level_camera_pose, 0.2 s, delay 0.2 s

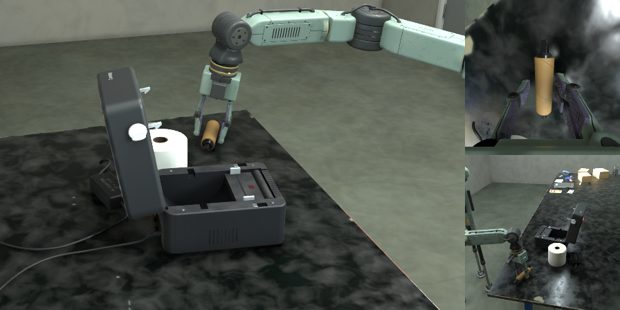R -28 742 1648, -17 98 2, 98 17 -9, 46. Camera 768, 1 44 90, 100 -3 0
R493685662483598502598517491046

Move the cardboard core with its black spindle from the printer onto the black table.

R495675662471596503595529491063
